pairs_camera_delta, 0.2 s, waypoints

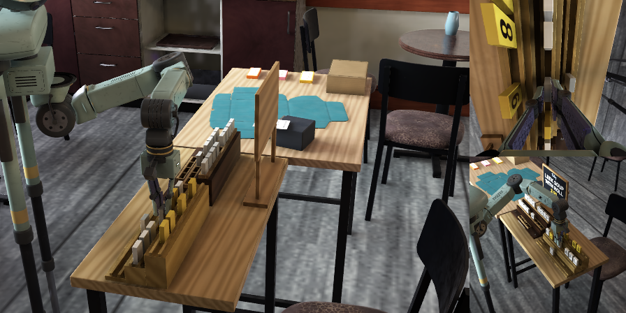R -177 123 1506, 0 90 43, -97 -10 21, 12. Base. Camera 852, 0 -90 -43

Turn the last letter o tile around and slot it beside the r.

position x=+0 y=-10 z=-5 rotation rx=+0.0 ry=-0.5 rz=-0.2 grip=-3 | base forward=+0 left=+0 turn_left=+0.0
